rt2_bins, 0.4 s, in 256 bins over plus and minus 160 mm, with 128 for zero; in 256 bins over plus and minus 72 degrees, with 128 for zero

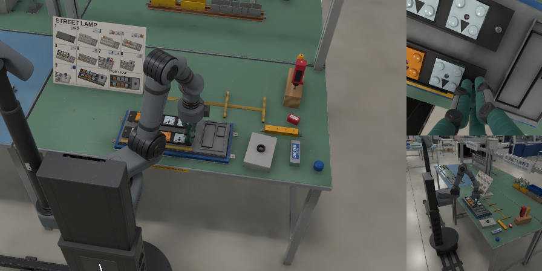R 383 -227 64, 0 -1 -100, 90 -43 0, 7. Base. Camera -779 -404 1453, 65 7 -76, 15 -99 3

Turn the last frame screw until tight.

0 128 128 128 128 128 49 254 128 128 128
